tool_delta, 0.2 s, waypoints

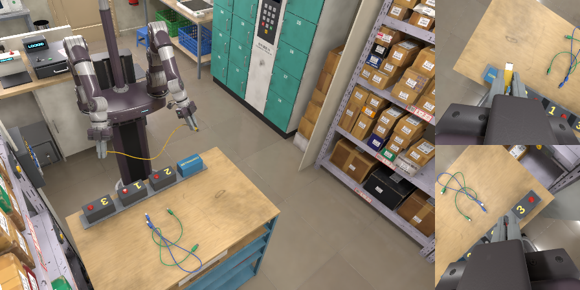R -461 974 904, 3 87 -50, -100 2 -3, 7. L -67 976 1123, 39 88 -26, -56 0 -83, 15. Base. Camera 1358, 4 70 71, 100 -5 0

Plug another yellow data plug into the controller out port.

R441488539526495499493 L423483535493487511485 B501500500
